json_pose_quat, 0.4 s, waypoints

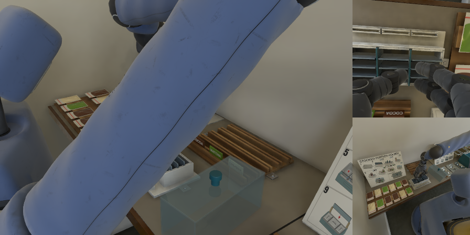R 369 199 94, -3 6 -100, -32 95 7, 11, tips 0 -17 176, 15 16 178, -15 16 178. Base. Camera 234 -607 518, 22 87 -44, 97 -25 -1
{"arm": {"position": [0.369, 0.199, 0.094], "rotation": [0.008, 0.161, -0.986, -0.032], "gripper": 0.011, "thumb": [0.000, -0.017, 0.176], "index": [0.015, 0.016, 0.178], "middle": [-0.015, 0.016, 0.178]}, "base": [0.000, 0.000, 0.000]}

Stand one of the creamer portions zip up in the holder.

{"arm": {"position": [0.369, 0.199, 0.129], "middle": [-0.015, 0.015, 0.178]}}
